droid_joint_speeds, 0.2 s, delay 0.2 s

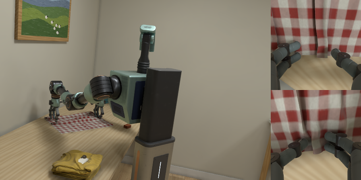R joints 58 -9 36 -5 -94 9, 673 -144 16, 0 0 -100, 100 -3 0, 29, tips 0 -23 144, 12 24 145, -12 23 145. L joints 57 -2 44 -1 -101 0, 673 216 40, 0 0 -100, -100 3 0, 55, tips 0 37 146, 12 -36 147, -12 -36 146. Torso joints 647. Base. Camera -962 892 646, 75 -63 -19, -62 -77 12

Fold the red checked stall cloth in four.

[0.00, 0.00, -0.01, 0.00, 0.00, 0.00, 0.75, 0.000, -0.005, 0.001, 0.000, 0.000, 0.000, 0.000, 0.000, 0.000, -0.03, 0.00, -0.06, -0.01, 0.10, 0.00, 0.61, 0.000, -0.014, 0.000, 0.000, 0.008, 0.000, 0.000, 0.006, 0.000, 0.000, 0.000, 0.000, 0.00]
